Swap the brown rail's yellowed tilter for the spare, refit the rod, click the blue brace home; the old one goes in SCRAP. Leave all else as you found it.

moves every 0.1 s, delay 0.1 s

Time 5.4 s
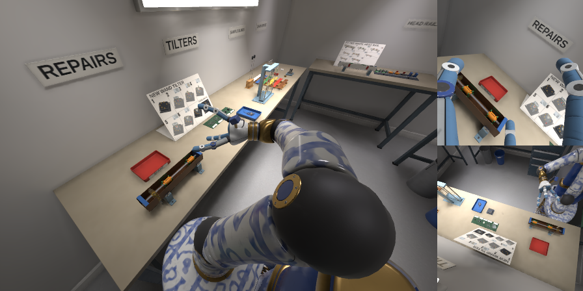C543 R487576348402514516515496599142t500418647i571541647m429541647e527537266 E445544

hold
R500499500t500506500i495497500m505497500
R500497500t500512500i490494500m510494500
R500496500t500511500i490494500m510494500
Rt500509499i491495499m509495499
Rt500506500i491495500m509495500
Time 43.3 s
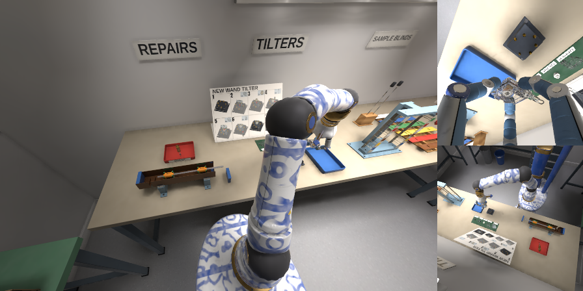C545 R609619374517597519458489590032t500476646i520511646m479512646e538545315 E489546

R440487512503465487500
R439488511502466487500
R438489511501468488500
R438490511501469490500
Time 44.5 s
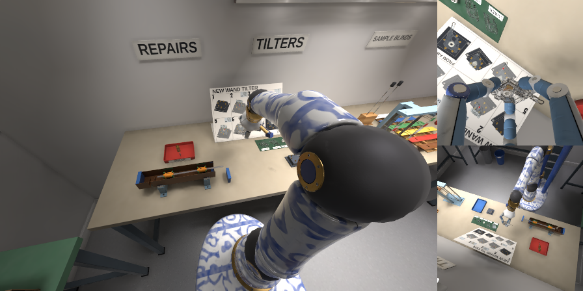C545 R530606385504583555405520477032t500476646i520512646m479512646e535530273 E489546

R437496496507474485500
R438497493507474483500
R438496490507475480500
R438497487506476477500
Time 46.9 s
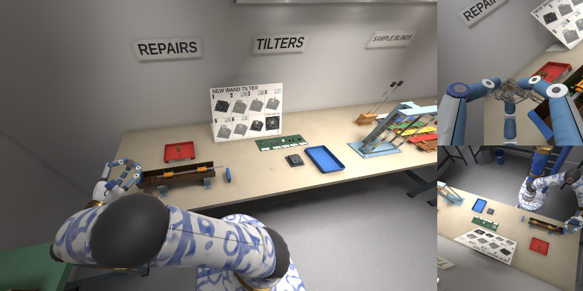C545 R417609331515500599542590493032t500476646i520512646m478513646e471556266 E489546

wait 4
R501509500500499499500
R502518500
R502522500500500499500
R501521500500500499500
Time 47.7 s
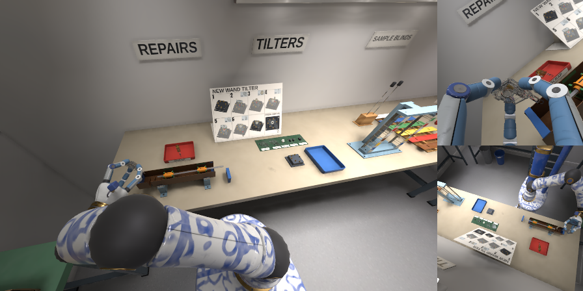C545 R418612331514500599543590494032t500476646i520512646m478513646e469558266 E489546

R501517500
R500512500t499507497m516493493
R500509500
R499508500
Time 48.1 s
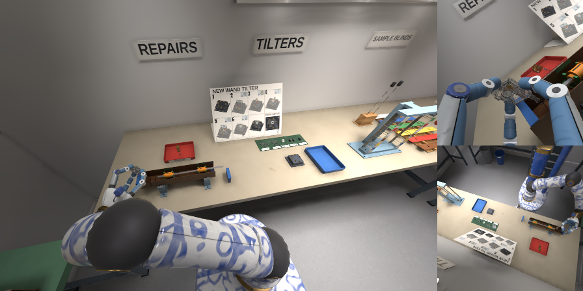C545 R418619331514500599544590494032t500476646i520512646m478513646e466561266 E489546

R500505500
Rt499506498i491496496m512495495
Rt500502500i497499499m504499499
Rt500499500i501500500m500501500
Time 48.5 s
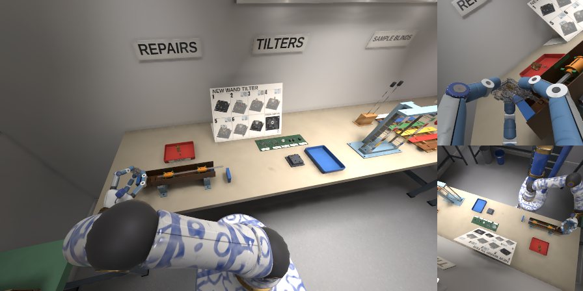C545 R418622331514500599544590494033t500476646i520512646m478512646e465563266 E489546

R500500500i501501500m499501500
Rt500499499i501501500m499502500
Rt500498500i502502500m498502500
Rt500495500i505504500m496503500
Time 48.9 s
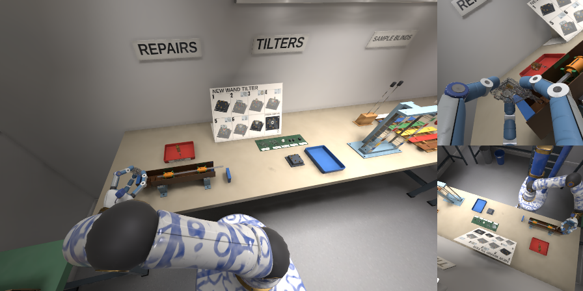C545 R418622331514500599544590494037t500474646i522512647m476513647e465563266 E489546

Rt500495501i505503500
Ri504502500
hold
hold
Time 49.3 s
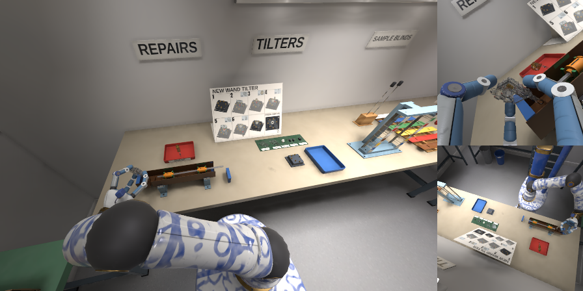C545 R418622331514500599544590494047t500468646i527516647m473516647e465563266 E489546

hold
R499499491
R498498483498501501500
R497489482491504505500
R498480488482507510500t500503500i498498500m502499500
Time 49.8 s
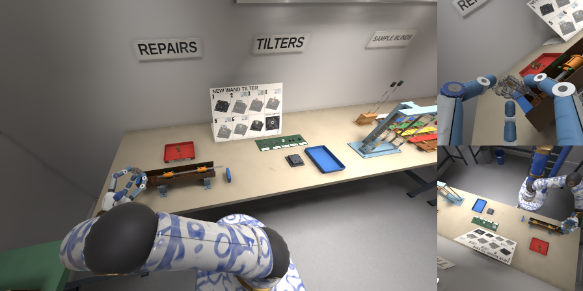C545 R417622328515501599544590493048t500468647i527516647m472516647e465563265 E489546

R500474494476509515500t500505500i496497500m504498500
R502474498474510517500t500505500i496497500
R503476503474510519500t500505500i495498500m504497500
R504478506474510520500t500504500i496498500m504497500
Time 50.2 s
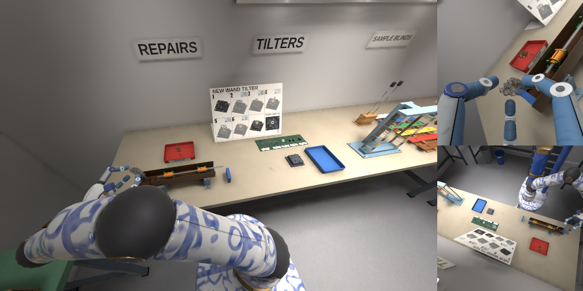C545 R417613324523534591524589461040t500473647i524514647m475514647e475553269 E489546

R505479508474510520500t500503499i496498499m504498499
R505479508475509520500t500501500i498499500m502499500
R505481508475509521500t500503499i496498498m504498498
R505484508476510522500t500507498i492495497m508495497
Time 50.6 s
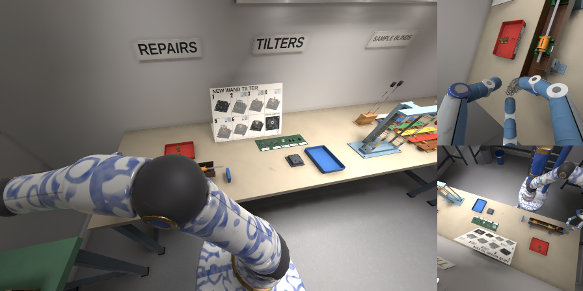C545 R419605326519570568493570429031t500477646i520512646m479512646e486544276 E489546

R505489509477510522500t500500501i501500501m500500501
R504495509478509523500t500497501
R504501508479509525500
R504505508480510526500
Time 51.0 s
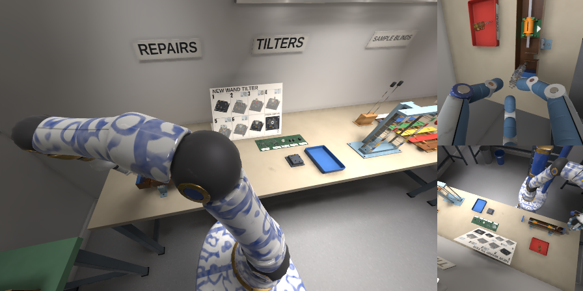C545 R420601329500592539465537414027t500478646i518510646m482510646e498538282 E489546

R504507508480510526500i501501500
R504508508481509526500
R504506507484508522500
R503505506488506517500
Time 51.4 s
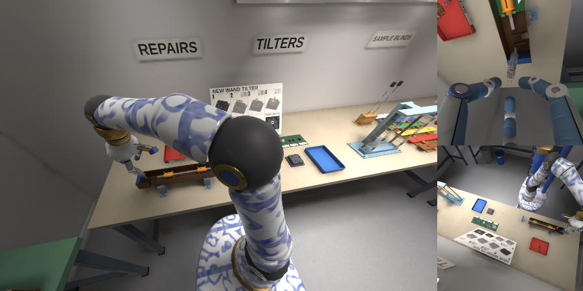C545 R420604331469594514447495415031t500476646i520512647m480511647e511534283 E489546

R501504503493504510500
hold
hold
hold
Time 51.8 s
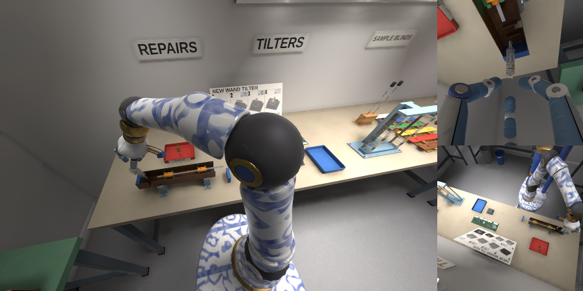C545 R421605333455589507444477421031t500476646i520512647m480511647e515533283 E489546

hold
hold
R500500499
hold
R500500499
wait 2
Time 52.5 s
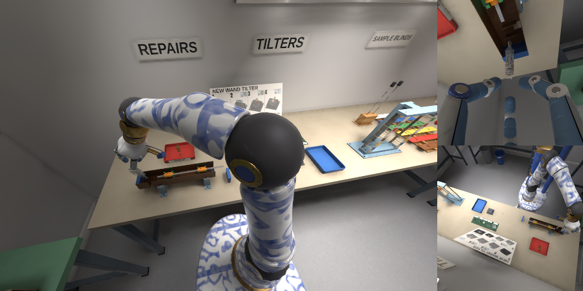C545 R421605333455589506444477421031t500476646i520512647m480511647e515533283 E489546

R497508500
R494517501
R492521502
R492519501500500501500
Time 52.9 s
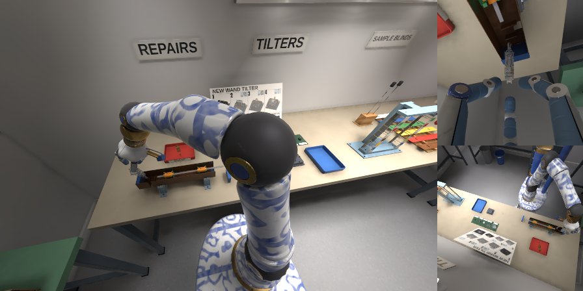C545 R419610333455589506444477421031t500476646i520512647m480511647e513534284 E489546

R493516501
R494512501
R497506501
hold
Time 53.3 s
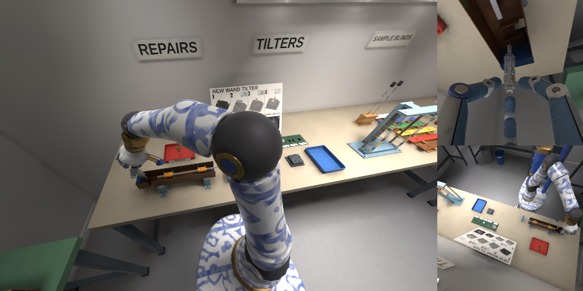C545 R416616333454589506444477421031t500476646i520512647m480511647e510535287 E489546

hold
Rt500502500i497498500m503498500
Rt500508500i492496500m508496500
Rt500511500i490494500m510495500
Rt500507500i495497499m505497499
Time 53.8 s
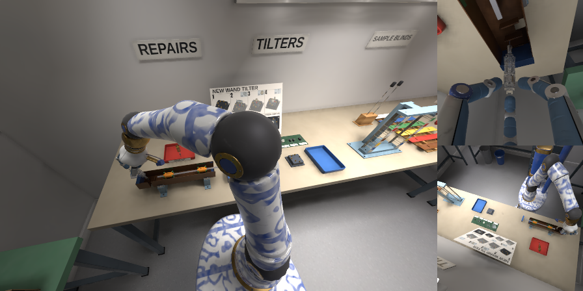C545 R416616333454589506444477421025t500479646i518510647m483510647e510535287 E489546

Rt500500499
Rt500504497i492494495m507496496
Rt500508496i488492493m511494494
Rt500509496m511494494
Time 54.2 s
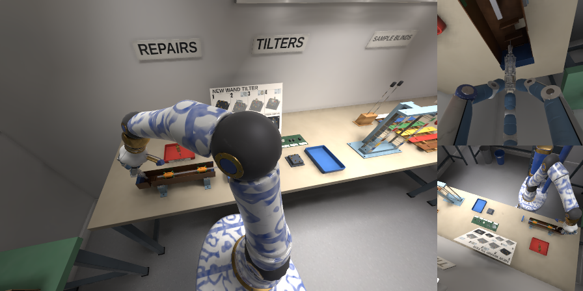C545 R416616333454589506444477421016t500483646i514509647m487507647e510535287 E489546

hold
Ri490492494
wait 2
R500493500
R501485500500502500500
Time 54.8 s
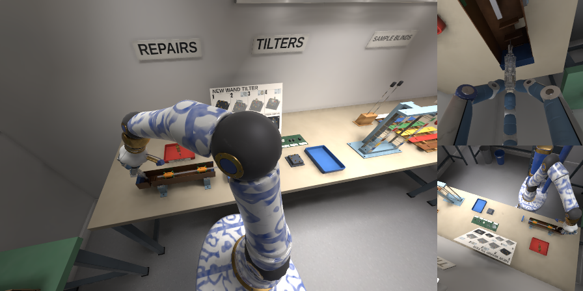C545 R416616333454589506444476421015t500484646i513508646m487507646e510535287 E489546

R503476500500508500500
R505472500500515499500
R507477499500523499500i491491494
R510487500500530500500t500509496m511494494
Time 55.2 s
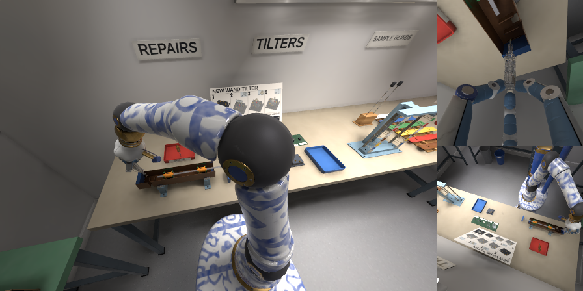C545 R417606333456589513433477430014t500484646i513508646m488507646e512534284 E489546

R511496500501534500500t500510495i489490493m513493493
R512500501501535500500t500512495i487489492m514492492
R511502501500535500500t500512494i486489491m515492491
R511502501500535500500m514492491
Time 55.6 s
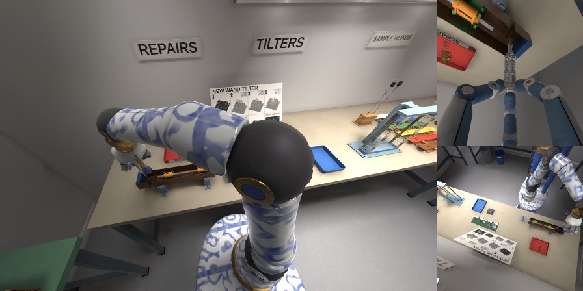C545 R422604334466589532408477469014t500484646i513508646m488507646e515532278 E489546

R511502501500535500500
R511503501501533500500
R509507501501526500500
R505511500500518500500e487503498
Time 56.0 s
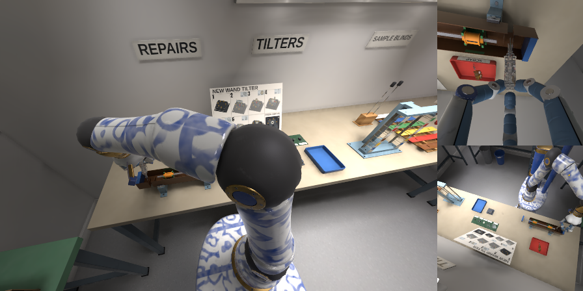C545 R427605335484588544404476514013t500484646i513508646m488506646e512533277 E489546

R503508500500509499500t500510495i489489493m512494493
R501503500500503499500t500508496i492491494m509495494
hold
Ri492491495
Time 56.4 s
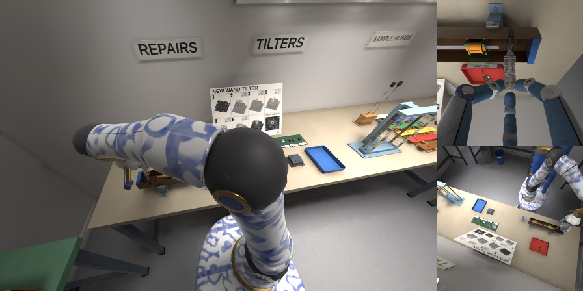C545 R429608335490588546406477525014t500484646i513507646m489506646e508534277 E489546

Rm509495495
R500502499502501500500
R499505498504502501500
R499506497504503501500
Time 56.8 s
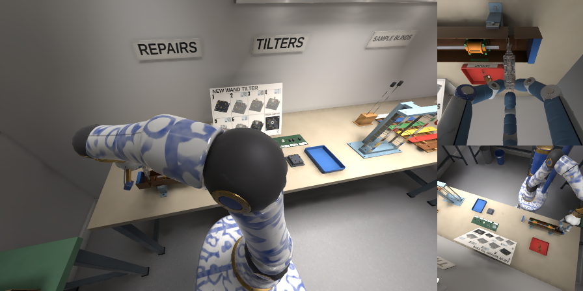C545 R429609335491588547406476526014t500484646i514507646m489507646e508534276 E489546

R500506498504502500500
R500505499
R500506500
R500506500
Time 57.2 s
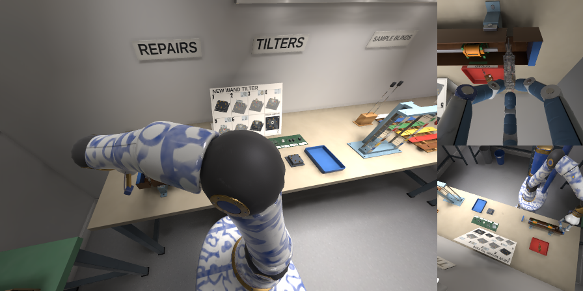C545 R428611334492585551407475527014t500484646i514507646m489507646e507534276 E489546

R500506500500501500500
R500505500
R500505500
R500506500
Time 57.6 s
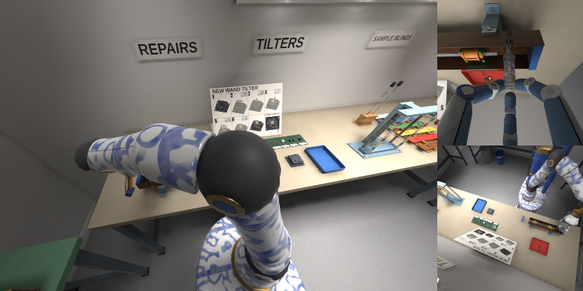C545 R428614334492585551407475528014t500484646i514507646m489507646e506535276 E489546

R500506500i490491494m507495496
R501506500
R501505500
R500505499
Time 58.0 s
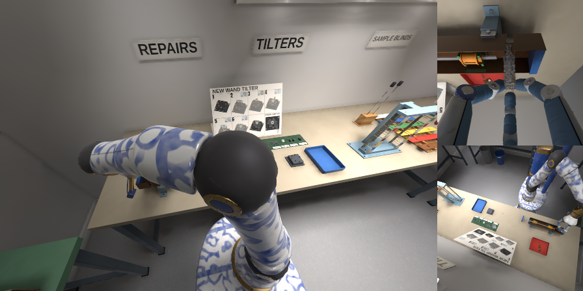C545 R429617334492585551407475528014t500484646i514507646m489507646e506535276 E489546

R500506499
R500506498
R500505498
R501505497
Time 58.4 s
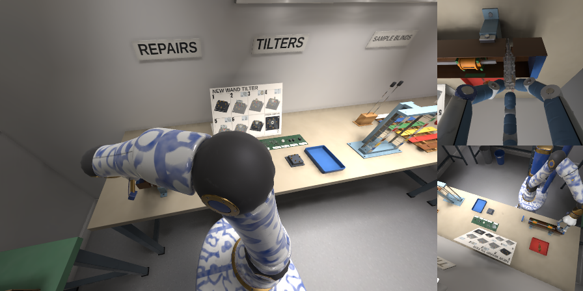C545 R428619334492585551407475528014t500484646i514507646m489507646e505535276 E489546

R501505497
R500505498
R500506500
R500506500
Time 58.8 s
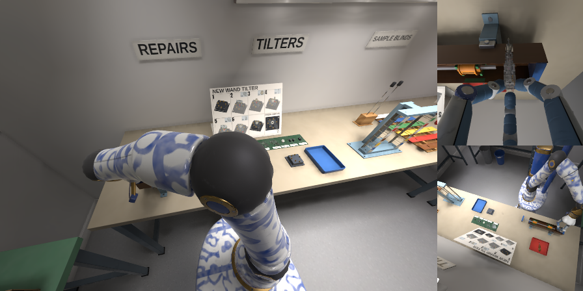C545 R429621333492585551407475528014t500484646i514507646m489507646e504535276 E489546

R500505500t501509496m507495496
R500505500
R501506500500499500500
R501505500500495500500
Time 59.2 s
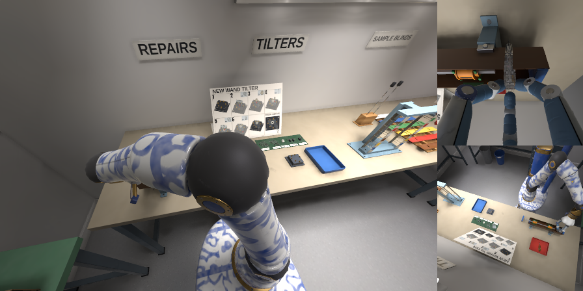C545 R429624333492585551407475527014t500484646i514507646m489506646e503536276 E489546

R500504500500492500500
R500503500500490500500
R501503501500490500500t501510496i490490494m507496497
R501502501500493501500
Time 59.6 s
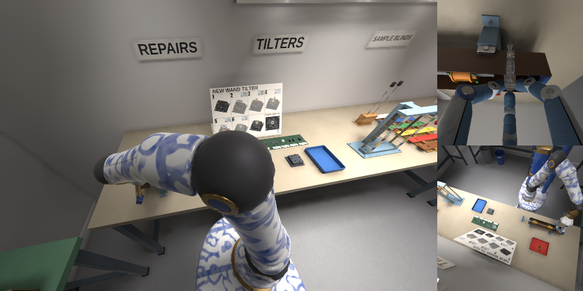C545 R428625333486585550405475516014t500484646i513508646m488506646e505535276 E489546

hold
Rt501510495i489488493m510496495
Rt501511494i488487491m512496493
Rt501510495i489490493m510496494
Rt500504499i496496498m504498498
Rt500499500i501500500m499500500
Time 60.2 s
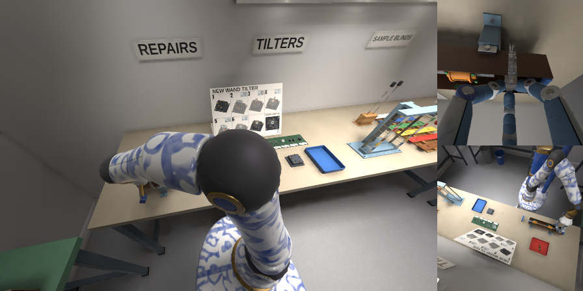C545 R428626333483585550404474513013t500485645i513508646m488506647e506534276 E489546

R500498500t500498500i502501500m498501500
R500495500t500498500i502501500m498501500
R501490500t500498500i502501500m497502500
R501486500t500501500i499498500m503500500
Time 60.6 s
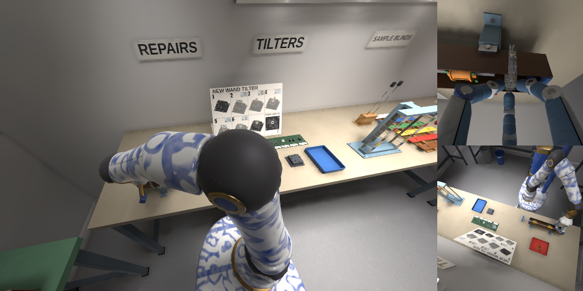C545 R429625333483585550404474512018t500482646i515510646m486506647e507534276 E489546

R505479501498504501500t500504500i497497500m505499500
R510473502495509502500i496497500
R518478504491516504500t500504501i496497500m505498500
R523488505488521505500t500504501i496497500m505497500
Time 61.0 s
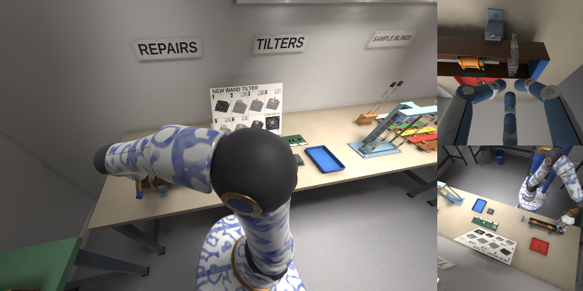C545 R431617334485586548406473519013t500485646i513508647m489506647e511533276 E489546

R527495506487524506500t500504500i496497500m505497500
R528498506486525507500t500506500i495497500m505497500
R529500507486525507500t500506500i495497500
R529501507486525506500t500506500i495497500
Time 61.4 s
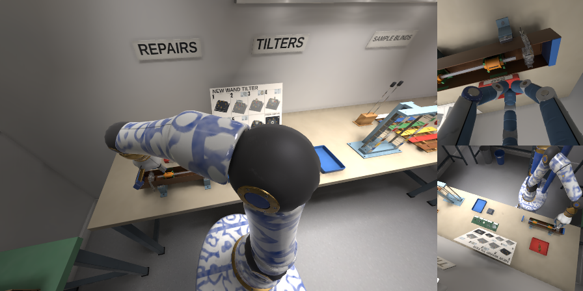C545 R441614336491593535420472553002t500490647i509505647m494503647e516532276 E489546

R528500506487525506500t500504498i495498498m505497497
R528500506487525506500t500505497i493496496m507496496
R529501506486524507500m506496496
R529501507486524507500t500506497i493496496m507496496
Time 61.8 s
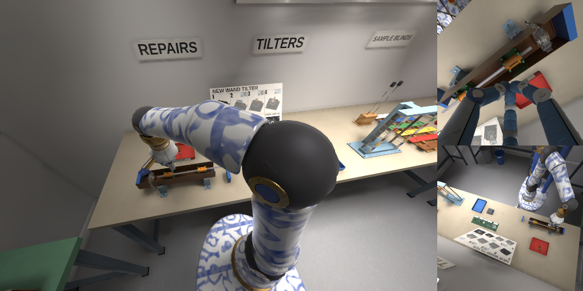C545 R453614338492598520447479582000t500492647i507504648m494504648e520531276 E489546

R529500506486525506500
R529500506486525506500
R529500506486524507500
R529500506487524507500m506496496
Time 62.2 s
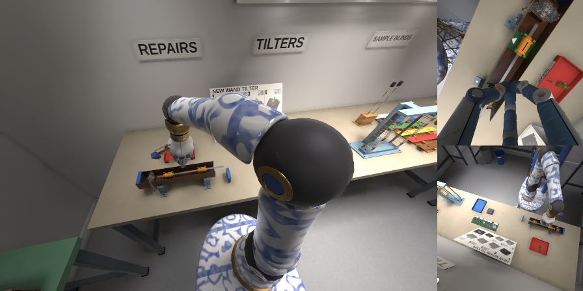C545 R465614340486599503481494598000t500492647i507503648m494504648e524531277 E489546

R529501507487525506500t500505497i494497496
R529501506486525506500
R529501506486525506500t500505498
R529501506487524506500
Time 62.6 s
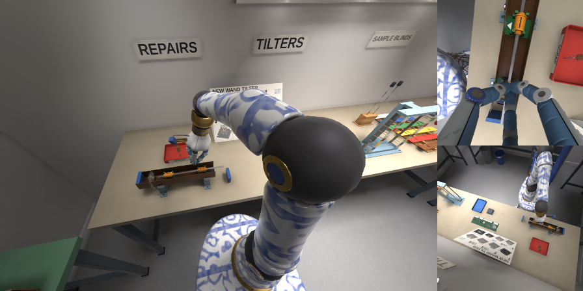C545 R477615343475596491517514598000t500492647i507504647m494503648e526531278 E489546

R530501506487524507500
R530501506486524507500
R529501506486525506500t500504497
R529501505486525506500
